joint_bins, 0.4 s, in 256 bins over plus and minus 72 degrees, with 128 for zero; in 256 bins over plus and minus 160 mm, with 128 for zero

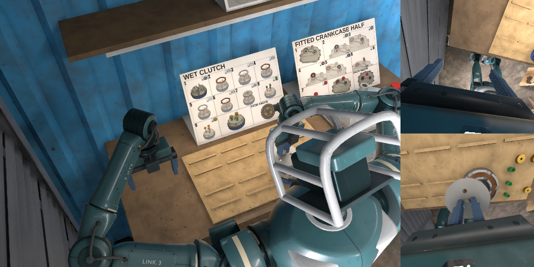R joints 97 43 -89 116 -83 93 -114, 397 -144 151, 1 0 -100, 12 -99 0, 19. L joints 136 68 -98 111 -60 115 -131, 336 319 338, 0 -1 -100, 0 -100 1, 110. Torso joints 388. Base. Camera -271 389 1126, 65 -23 -73, -39 -92 -6

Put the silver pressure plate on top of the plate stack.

128 139 123 131 125 124 132 0 128 128 128 128 128 128 128 255 127 128 128 128
